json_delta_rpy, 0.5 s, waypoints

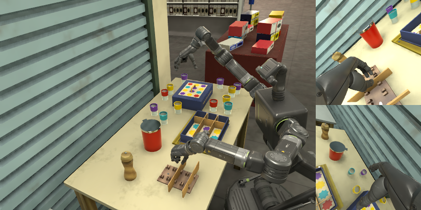R 520 -254 391, 0 0 -100, 100 0 0, 96, tips 15 -12 123, 23 106 124, 6 106 125, -10 40 66, -21 39 60. L 606 239 93, 4 -4 -100, -80 60 -6, 10, tips 15 -34 125, 24 -59 126, 6 -60 125, -10 -40 66, -22 -39 60. Base. Camera 658 1107 970, 4 -85 -52, -100 1 -8

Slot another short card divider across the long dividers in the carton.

{"right": {"position": {"x": 0.0, "y": 0.1, "z": 0.1}, "thumb": {"thumb_x": -0.1, "thumb_y": 0.3, "thumb_z": 0.1}, "index": {"index_x": -0.1, "index_y": 0.1, "index_z": 0.0}, "middle": {"middle_x": -0.2, "middle_y": 0.0, "middle_z": 0.0}, "ring": {"ring_x": -0.1, "ring_y": 0.0, "ring_z": 0.2}, "little": {"little_x": 0.3, "little_y": 0.0, "little_z": 0.0}}, "left": {"position": {"x": 18.2, "y": 31.8, "z": -12.7}, "rotation": {"roll": 0.5, "pitch": 0.2, "yaw": 6.8}, "grip": 0.10, "thumb": {"thumb_x": -0.8, "thumb_y": 0.1, "thumb_z": 0.1}, "middle": {"middle_x": 0.0, "middle_y": -0.1, "middle_z": 0.0}, "ring": {"ring_x": -0.1, "ring_y": -0.1, "ring_z": -0.4}, "little": {"little_x": 0.2, "little_y": 0.0, "little_z": 0.0}}, "base": {"forward": 0.0, "left": 0.1, "turn_left": 0.0}}
